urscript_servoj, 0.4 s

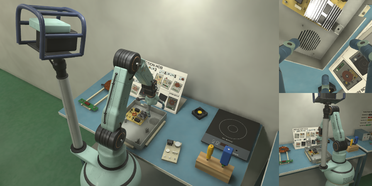R joints -4 21 124 -1 18 2, 449 32 102, 22 2 -98, 97 5 22, 107, tips 0 -64 147, 53 30 147, -53 30 147. Torso joints 317. Base. Camera -524 -570 1201, 62 45 -64, 56 -83 -4
servoj([-0.0706, 0.3698, 2.1621, -0.0156, 0.3134, 0.0309])
rq_move(62)
set_thumb([0.000, -0.064, 0.147])
set_index([0.053, 0.030, 0.147])
set_middle([-0.053, 0.030, 0.147])
set_torso([0.317])
set_base([0.000, 0.000, 0.0000])

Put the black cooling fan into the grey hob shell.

servoj([0.0997, 0.4370, 2.0463, -0.0003, 0.3102, -0.1719])
rq_move(60)
set_thumb([0.000, -0.063, 0.146])
set_index([0.053, 0.031, 0.147])
set_middle([-0.053, 0.031, 0.147])
set_base([0.000, 0.000, -0.0001])
